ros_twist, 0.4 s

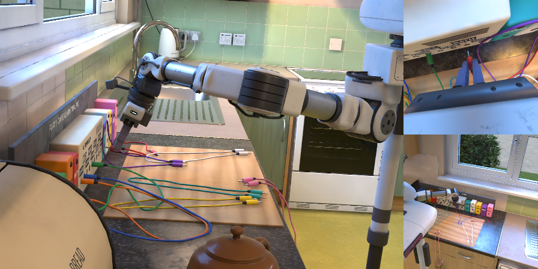R 852 -83 78, 38 -1 -92, -1 -100 1, 10. Base. Camera 705 1407 456, -4 -97 -22, -100 3 7

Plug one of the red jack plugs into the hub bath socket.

twist: {linear: {x: 0.004, y: -0.002, z: -0.005}, angular: {x: 0.00, y: 0.00, z: 0.00}}
gripper: {position: 0.000}
cmd_vel: {linear: {x: 0.000, y: 0.000}, angular: {z: 0.000}}
